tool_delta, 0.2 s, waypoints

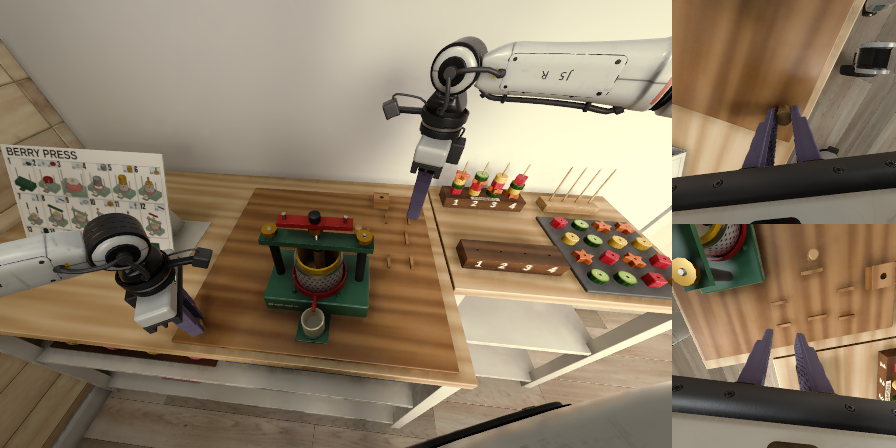R 170 344 395, 0 100 1, 43 -1 90, 32. L -292 507 216, 0 100 0, 40 0 -91, 20. Base. Head -14 45. Camera 549, 0 71 71, 100 0 0

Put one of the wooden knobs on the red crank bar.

R506502506500500500507 L504500490500500500491 B500500500 E501500
